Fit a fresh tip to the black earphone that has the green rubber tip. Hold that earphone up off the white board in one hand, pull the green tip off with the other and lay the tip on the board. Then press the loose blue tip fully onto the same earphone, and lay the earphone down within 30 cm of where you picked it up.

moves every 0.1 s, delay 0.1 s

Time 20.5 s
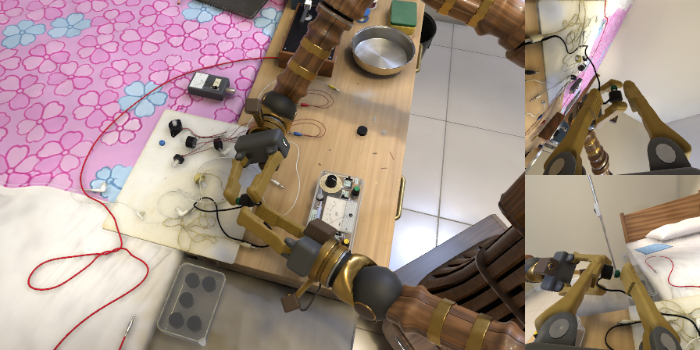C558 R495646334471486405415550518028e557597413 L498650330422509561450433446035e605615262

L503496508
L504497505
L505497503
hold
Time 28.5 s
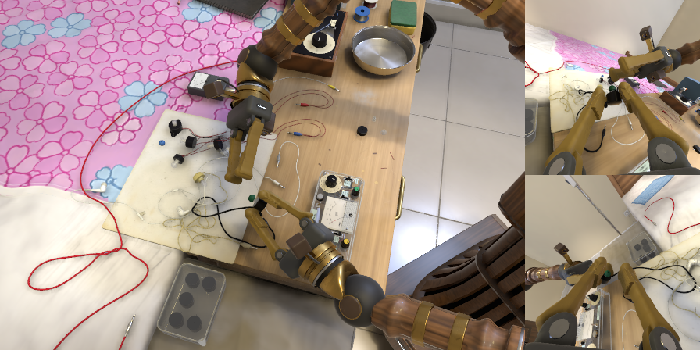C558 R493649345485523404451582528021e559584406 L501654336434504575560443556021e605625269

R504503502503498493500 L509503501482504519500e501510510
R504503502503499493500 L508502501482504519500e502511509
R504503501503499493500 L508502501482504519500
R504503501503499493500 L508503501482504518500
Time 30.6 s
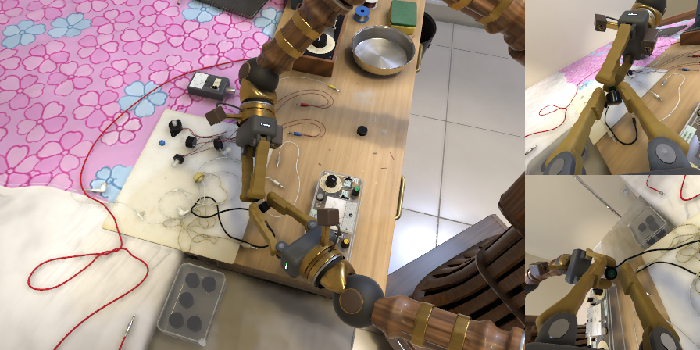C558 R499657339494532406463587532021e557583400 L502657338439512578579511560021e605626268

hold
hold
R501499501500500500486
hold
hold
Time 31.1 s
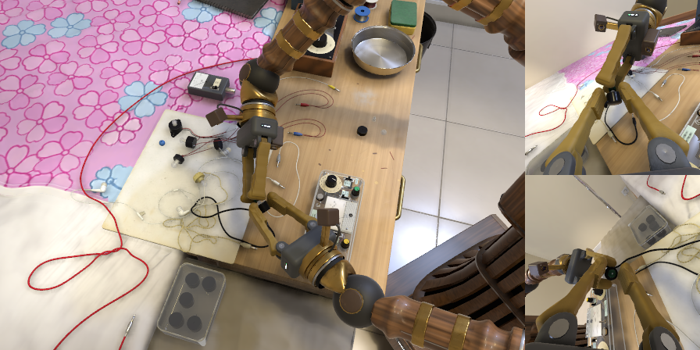C558 R499657339494532406463587532015e557583399 L502657338439512578579511560021e605626268

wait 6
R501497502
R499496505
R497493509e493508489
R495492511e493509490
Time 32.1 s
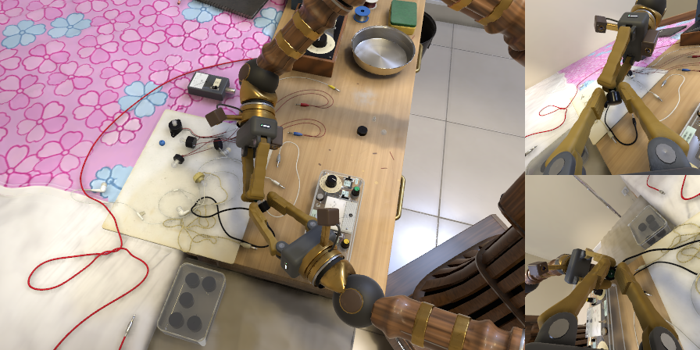C558 R499657339494532406463587532010e557583399 L502657338439512578579511560021e605626268

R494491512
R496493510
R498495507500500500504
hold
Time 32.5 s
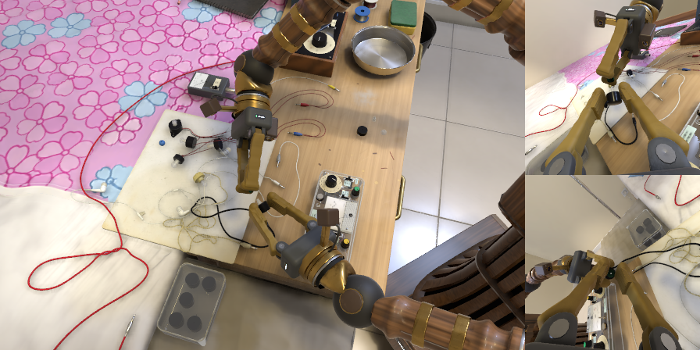C558 R496654343494532406463587532011e557583399 L502657338439512578579511560021e605626268

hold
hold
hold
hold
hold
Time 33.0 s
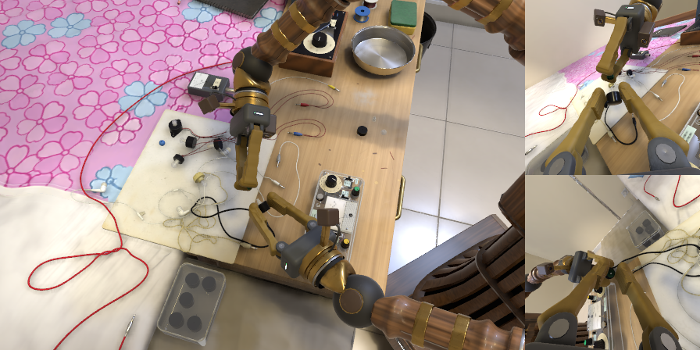C558 R496654343494532406463587532011e557583399 L502657338439512578579510560021e605626268

R499499503502501500500
R495499505505503501504
R488500510509505502500
R482500514514508503500
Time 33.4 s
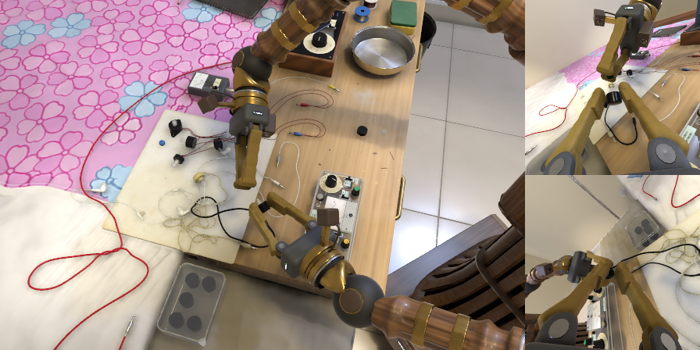C558 R495654344493534406464587534008e557583399 L502657338439512578579511560021e605626268

R477501519517511504500
R474501522520512505500
R472501524521513505500
R471501525521514505500
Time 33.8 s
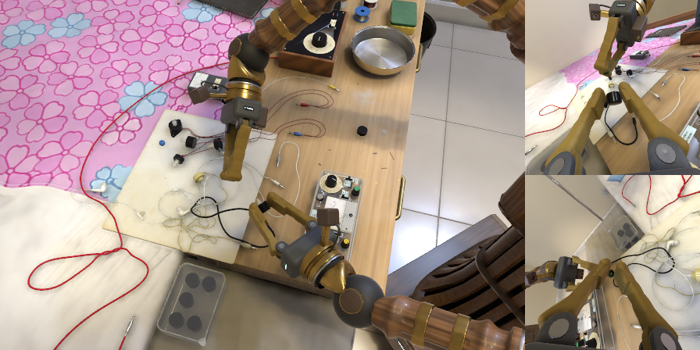C558 R488655348483548414464578551008e558578396 L502657338439512578579511560021e605626268

R470501524521514505500
R471501524522514505500
R471502524522514505500
R471503525522514505500
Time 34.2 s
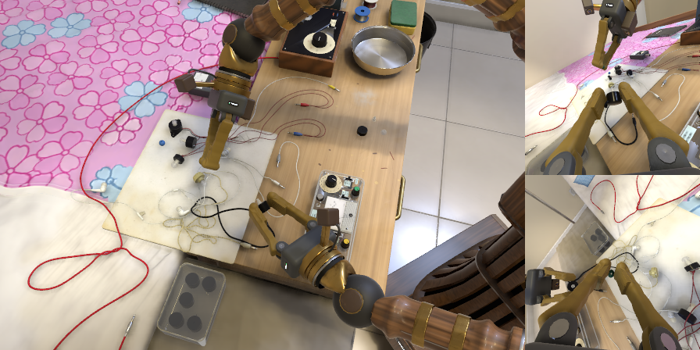C558 R478656356469565431470562572008e559574390 L502657338439512578579511560021e605626268

R472507526522513505500
R472511527522513505500
R473515527522513506500
R474519528521514506500
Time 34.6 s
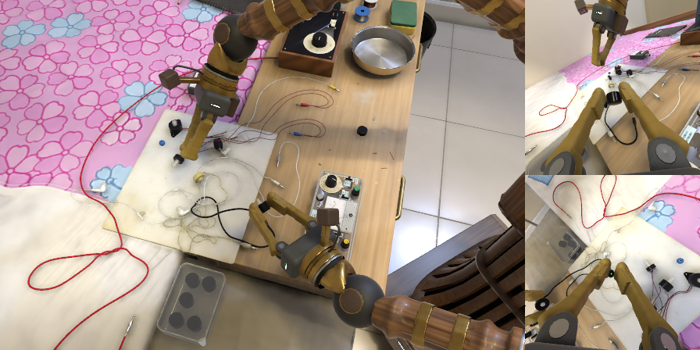C558 R468658364456577453478542588008e559574381 L502657338439512578579511560021e605626268

R474521528521514506500
R474521528521513505500
R476522526520512505500
R478523523518511504500
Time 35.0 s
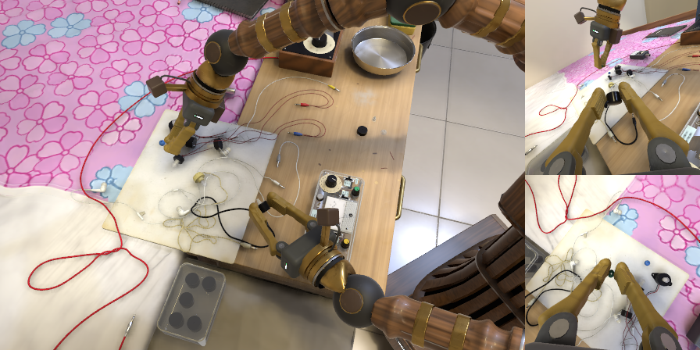C558 R459664372446582479490519598008e556580372 L502657338439512578579511560021e605626268

R481525518514509504500
R485527512510506503500
R490527508
R494525504
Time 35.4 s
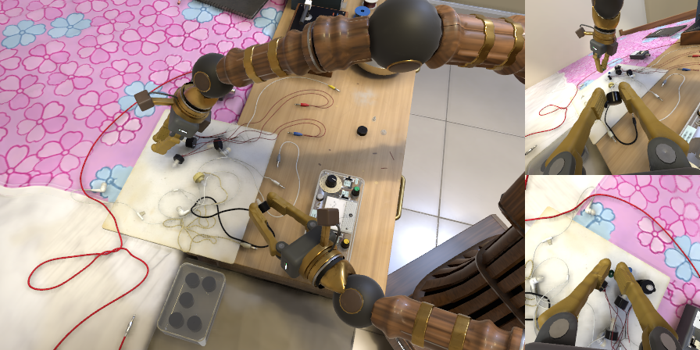C558 R451672378442582498500502600008e552592364 L502657338439512578579511560021e605626268

R498520503
R501515502
R503509502
R504504502
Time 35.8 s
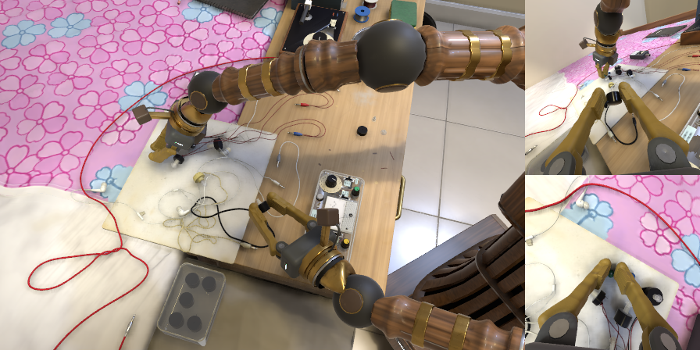C558 R449679379442581501501500600008e550600365 L502657338439512578579511560021e605626268

R504502502
hold
hold
hold
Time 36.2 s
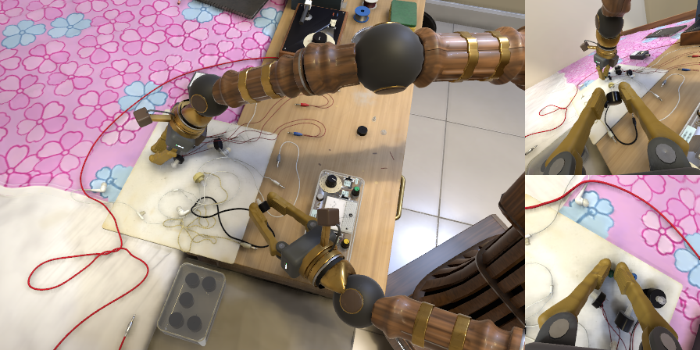C558 R449681379441581501501500600008e550601365 L502657338439512578579511560021e605626268

hold
R504498502
hold
hold
hold
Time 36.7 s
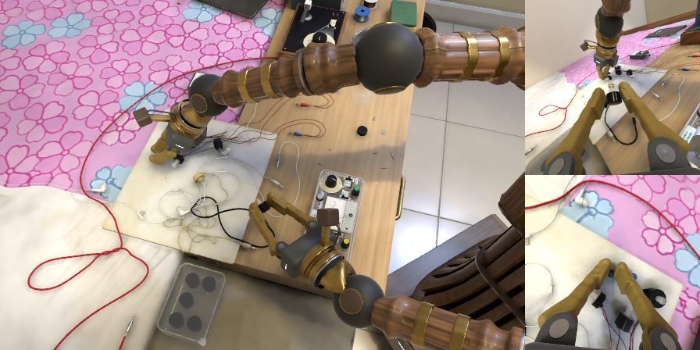C558 R449681379441581501501500600008e550601365 L502657338439512578579510560021e605626268

R504499502500500501510
R504499502500500500508
R504500502
hold
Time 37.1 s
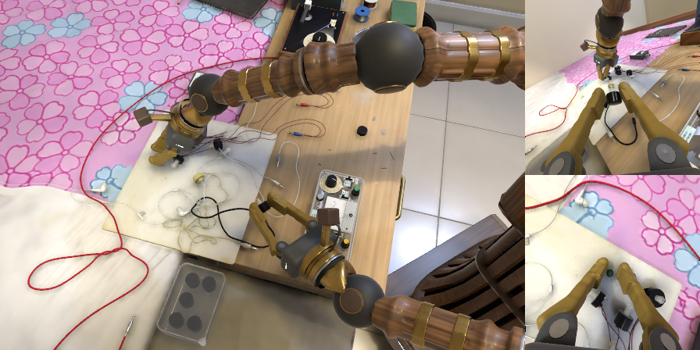C558 R449680379441581501501500600016e550601365 L502657338439512578579511560021e605626268

R504500502
hold
R504498502
R504496502
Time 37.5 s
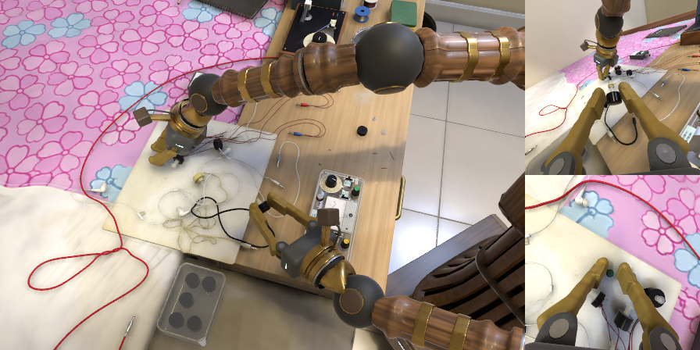C558 R449680379442581501501500600016e550601365 L502657338439512578579511560021e605626268

R504493503500501500506
R504488505
R504485510500502501500
R504487520500503501500
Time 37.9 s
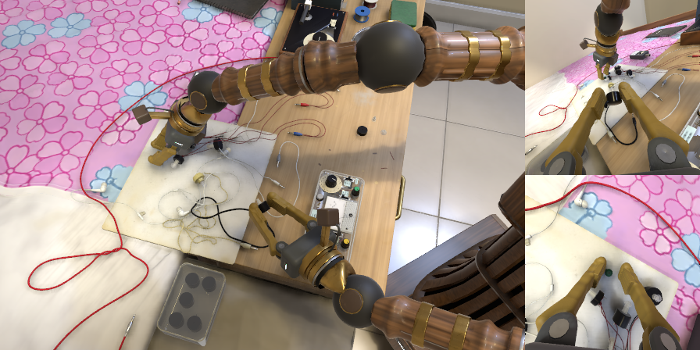C558 R449679379442581501501500600022e550600365 L502657338439512578579510560021e605626268

R505491527500504501500
R505495528500504500500
R505498522500504500500
R504498513
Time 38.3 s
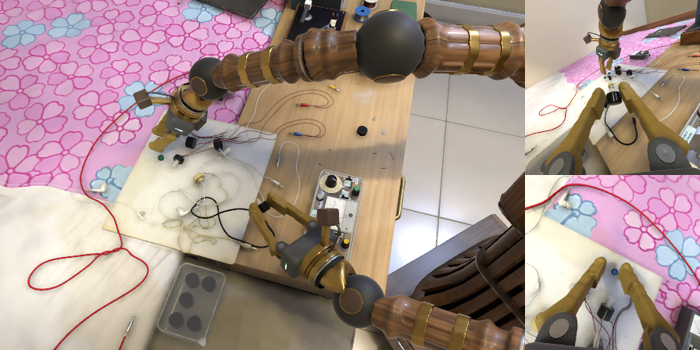C558 R449676387442581503505500600022e550598367 L502657338439512578579511560021e605626268

hold
hold
hold
R503500501500500501495
R503501500
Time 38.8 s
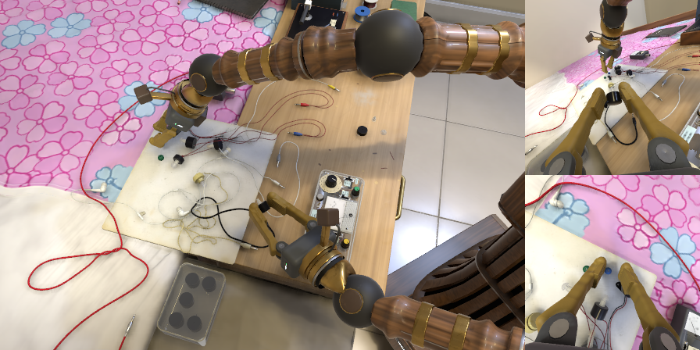C558 R449677389442581504507500600022e550598368 L502657338439512578579511560021e605626268

R502504499
R502506499499499500500
R502507499
R503507500
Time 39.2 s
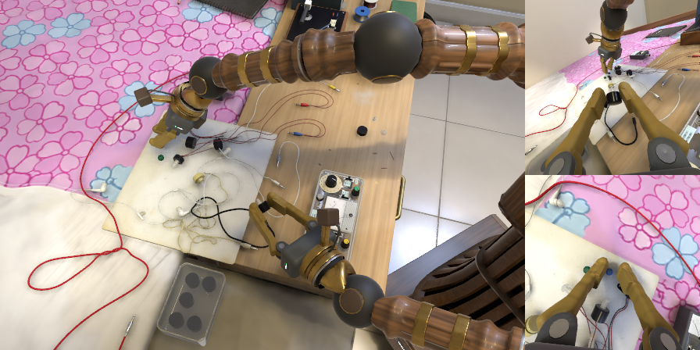C558 R449678388442581504507500600017e549600369 L502657338439512578579511560021e605626268

R504505500500500501500
R504504501
hold
hold
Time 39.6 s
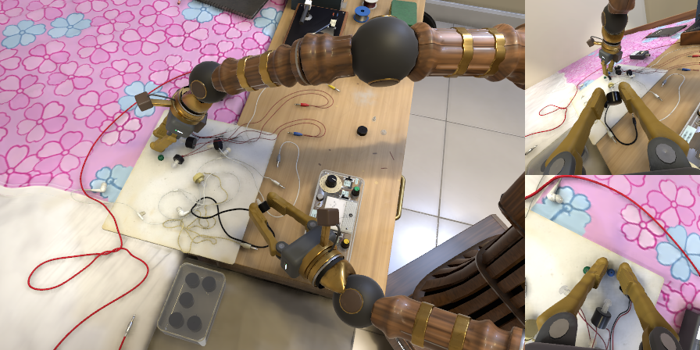C558 R449680388442581504506500600017e549602369 L502657338439512578579511560021e605626268

hold
hold
R504500501500500500492
R504500501500500500492
R504500502500500500494
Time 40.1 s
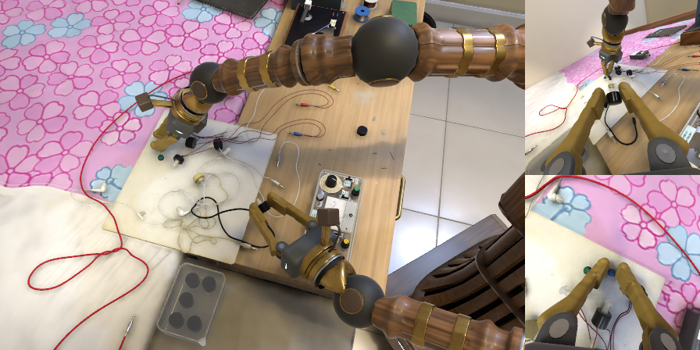C558 R449681388441581504506500600010e549602369 L502657338439512578579511560021e605626268

hold
hold
hold
hold
